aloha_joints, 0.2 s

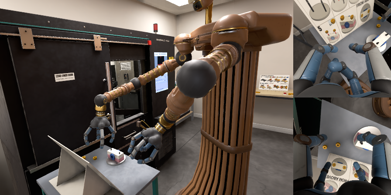R joints 33 64 -91 83 61 -78 -49, 770 -108 981, 13 7 -99, -20 98 4, 131, tips 0 -75 179, 76 0 179, 0 76 179, -76 0 179. L joints 44 85 -140 134 2 -78 -105, 568 182 1008, 71 -1 -71, 48 -72 50, 56, tips 0 44 182, 32 0 179, 0 -32 179, 26 0 113. Torso joints 530. Base. Camera 665 937 1492, -22 -95 -22, -97 23 -5
[0.760, 1.490, -2.449, 2.340, 0.038, -1.365, -1.833, 0.29, 0.000, 0.044, 0.182, 0.032, 0.000, 0.179, 0.000, -0.032, 0.179, 0.026, 0.000, 0.113, 0.572, 1.123, -1.594, 1.444, 1.065, -1.356, -0.863, 0.67, 0.000, -0.075, 0.179, 0.076, 0.000, 0.179, 0.000, 0.076, 0.179, -0.076, 0.000, 0.179, 0.530, 0.000, 0.000, 0.000]

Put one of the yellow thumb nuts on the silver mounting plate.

[0.761, 1.490, -2.450, 2.342, 0.036, -1.367, -1.833, 0.29, 0.000, 0.045, 0.182, 0.032, 0.000, 0.179, -0.001, -0.033, 0.180, 0.026, 0.000, 0.114, 0.450, 1.124, -1.545, 1.222, 1.112, -1.400, -0.812, 0.67, 0.000, -0.076, 0.179, 0.076, 0.000, 0.179, 0.000, 0.076, 0.179, -0.076, 0.000, 0.179, 0.530, 0.000, 0.000, 0.000]
